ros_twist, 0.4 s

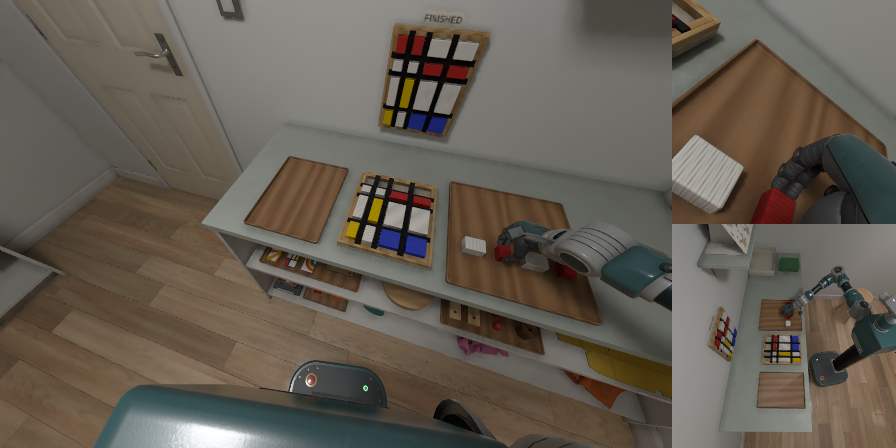R 462 -405 32, 0 0 -100, 98 -21 0, 38, tips 15 20 125, 24 73 126, 7 73 125, -10 40 66, -22 39 59. Base. Camera 124 3 556, 58 7 -81, 12 -99 0

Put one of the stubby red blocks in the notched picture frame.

twist: {linear: {x: 0.000, y: 0.000, z: 0.006}, angular: {x: 0.00, y: 0.00, z: 0.00}}
gripper: {position: 0.021}
thumb: {thumb_x: 0.006, thumb_y: 0.049, thumb_z: -0.010}
index: {index_x: -0.003, index_y: -0.011, index_z: -0.002}
middle: {middle_x: 0.000, middle_y: -0.008, middle_z: -0.005}
ring: {ring_x: 0.000, ring_y: 0.000, ring_z: -0.007}
little: {little_x: 0.003, little_y: 0.003, little_z: -0.009}
cmd_vel: {linear: {x: 0.000, y: 0.000}, angular: {z: 0.000}}
